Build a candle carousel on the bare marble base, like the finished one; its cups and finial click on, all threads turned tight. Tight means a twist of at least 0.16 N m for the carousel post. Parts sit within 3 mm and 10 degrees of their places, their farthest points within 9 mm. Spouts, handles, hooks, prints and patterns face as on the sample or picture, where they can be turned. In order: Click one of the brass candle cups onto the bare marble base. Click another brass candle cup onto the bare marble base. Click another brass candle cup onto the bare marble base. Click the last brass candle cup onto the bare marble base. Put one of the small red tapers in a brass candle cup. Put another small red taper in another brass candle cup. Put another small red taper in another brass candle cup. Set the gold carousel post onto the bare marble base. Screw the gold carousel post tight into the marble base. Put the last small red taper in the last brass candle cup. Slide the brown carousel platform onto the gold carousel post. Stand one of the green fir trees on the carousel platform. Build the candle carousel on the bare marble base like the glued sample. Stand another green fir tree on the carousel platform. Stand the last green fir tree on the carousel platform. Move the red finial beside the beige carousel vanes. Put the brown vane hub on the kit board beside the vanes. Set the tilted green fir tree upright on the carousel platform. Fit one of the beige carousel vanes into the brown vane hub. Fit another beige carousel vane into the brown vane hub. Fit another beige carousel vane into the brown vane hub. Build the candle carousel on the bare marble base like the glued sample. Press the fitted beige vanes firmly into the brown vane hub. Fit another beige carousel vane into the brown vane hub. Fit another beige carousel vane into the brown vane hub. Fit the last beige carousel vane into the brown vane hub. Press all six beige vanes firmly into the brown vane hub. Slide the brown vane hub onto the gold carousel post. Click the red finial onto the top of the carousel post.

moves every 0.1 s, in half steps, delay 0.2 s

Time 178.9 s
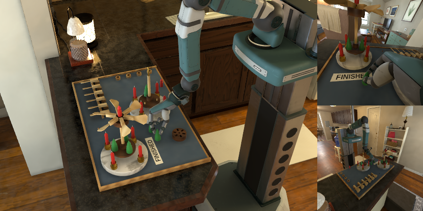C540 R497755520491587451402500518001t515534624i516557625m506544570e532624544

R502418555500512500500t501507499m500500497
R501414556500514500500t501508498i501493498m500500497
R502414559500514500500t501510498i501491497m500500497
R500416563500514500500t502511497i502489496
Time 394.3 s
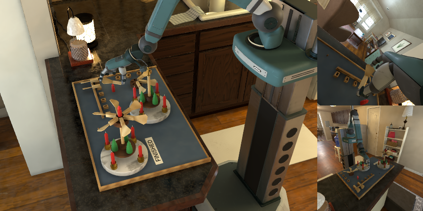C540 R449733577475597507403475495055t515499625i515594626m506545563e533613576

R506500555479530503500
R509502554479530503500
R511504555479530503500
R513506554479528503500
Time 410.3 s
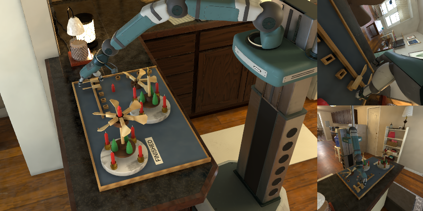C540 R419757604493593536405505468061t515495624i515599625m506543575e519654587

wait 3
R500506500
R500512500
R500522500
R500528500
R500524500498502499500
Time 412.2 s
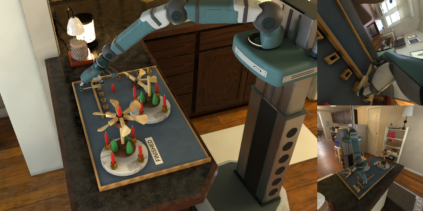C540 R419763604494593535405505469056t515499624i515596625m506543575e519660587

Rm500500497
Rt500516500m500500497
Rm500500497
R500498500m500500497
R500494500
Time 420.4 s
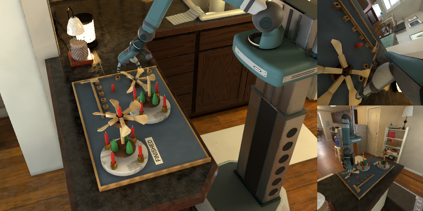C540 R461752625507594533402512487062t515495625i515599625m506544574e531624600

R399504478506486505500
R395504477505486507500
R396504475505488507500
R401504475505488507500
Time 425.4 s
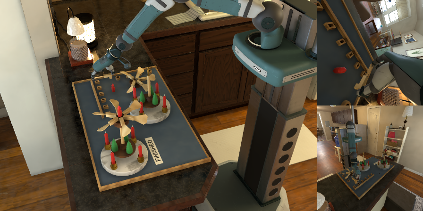C540 R435754614492592540404504471055t515500625i515594626m506545563e523640592

R578498497498504499500
R562500497498504499500
R541506498
R525514499
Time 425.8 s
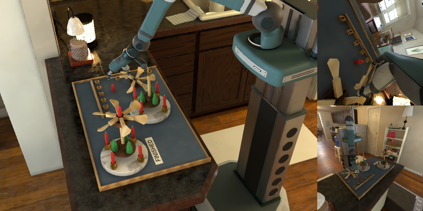C540 R453753612493592539404504474055t515500625i515594626m506545563e527628592

R511514501
R504512502
hold
hold
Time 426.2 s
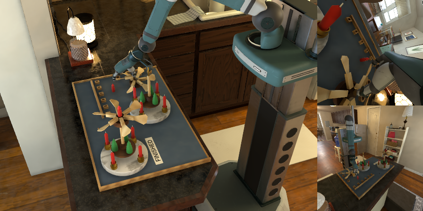C540 R458756612494592538403505474055t515500625i515594626m506545563e528626593

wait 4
R500504500501500503500
R500506500502500505500
R500508500502500505500t501516501
R500506500
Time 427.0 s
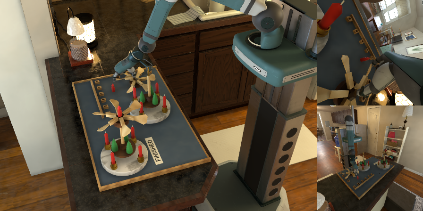C540 R458756612494592538403504474055t515500625i515594626m506545563e527627593

R500506500
R500506500
R500506500
hold
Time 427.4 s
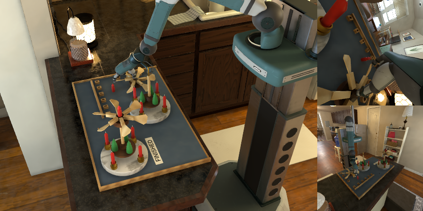C540 R458758612492592539403502474055t515500625i515594626m506545563e527629593

hold
hold
R501504498503498504500t503523500i501476500
R504506497504496506500t503525500i501474500
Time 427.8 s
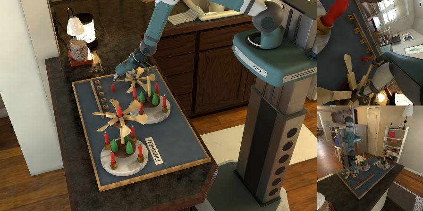C540 R457758612492592539403502474055t515500625i515594626m506545563e526629593

R504510497503498508500
R501514498501500507500
R500516500
R500514500501500503500
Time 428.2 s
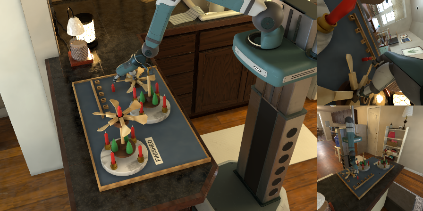C540 R458760611487590541404499473054t515500625i515594626m506545563e526630593

hold
hold
hold
hold
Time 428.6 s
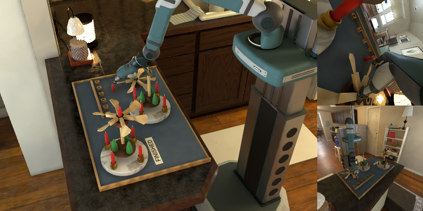C540 R458762612486590541404498473054t515500625i515594626m506545563e525632593

R498498499499500497500t501517501i501483501
R496494498499498493500t500504500i500496500
Rt500498500i500502500
R497496501499500497500t499497500i500503500
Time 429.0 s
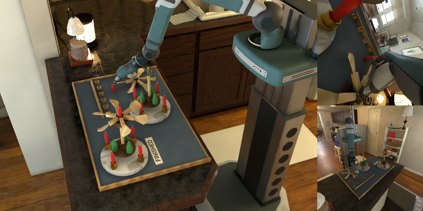C540 R458761612488590541404499473055t516499625i515594626m506545563e525632593

Rt499497500i500503500
hold
R500496500i500501500m500499504
R500488500m500498507
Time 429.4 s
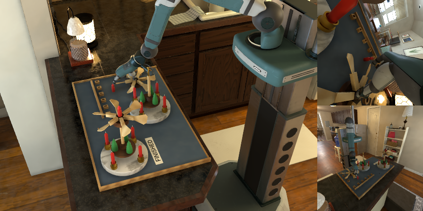C540 R458761612489591541404501473060t515496625i515598625m506545563e526631593

R500474500499502502500m500498508
R499462502496506503500t500501500i500498500m500500507
R499466506489512504500i500499500
R497476510485520504500
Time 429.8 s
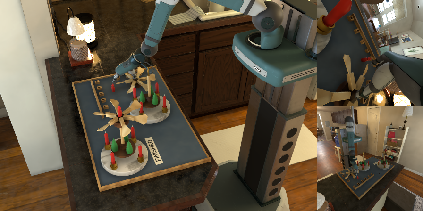C540 R457757611489591540404500473060t515495624i515598625m506543571e526629593

R496488512481524506500t500506501i500494501
R496492513480526508500t500503500i500498500m500500501
R497494514480526508500t500507501i501493501m500500499
R497494514480526508500t500501499i500500499m500500501
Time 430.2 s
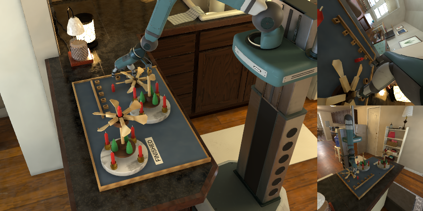C540 R457753613491595531401494488055t515499625i515594626m506544574e529625594

R498496513480526508500t500504500i500495500m500500499
R498496513480526508500t500500499i500501499m500500501
R498496513480526508500t500505500i500494500m500500499
R498496513480524508500t499500500i500499500m500500501
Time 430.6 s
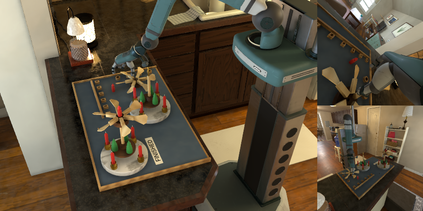C540 R456752615490598518401488509049t515503625i515590626m506544574e529625596

R499502511483520507500t500499500i500501500
R498508508487516507500
R500510504494508504500
R501508503497504501500
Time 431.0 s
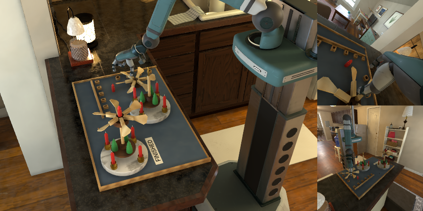C540 R456752617486599506405485527048t515504625i515589625m506544574e530625597

R500504500
R500502500
hold
hold
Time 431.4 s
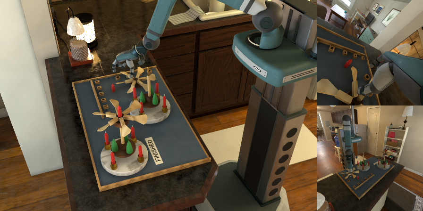C540 R456753617485599504406484530049t515503625i515590625m506544575e529626598

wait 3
R498502499
R498504499
R498506499500498500500
R500510500
R500516500
R500520500500500500500
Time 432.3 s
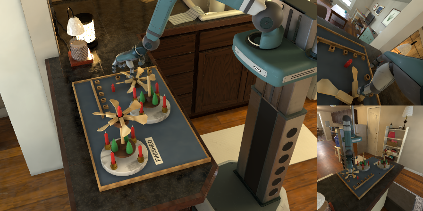C540 R456754617485599505406484530049t515503625i515590625m506544575e529627598

R500520500
R500514500
R500498500
R504482497
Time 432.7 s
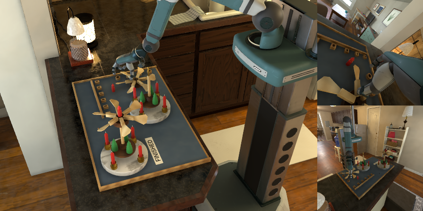C540 R455757617485599505406485530050t515502624i515590625m506544575e528630598

R514478485501498503500
R528486471502496501500
R522500478
R506506492
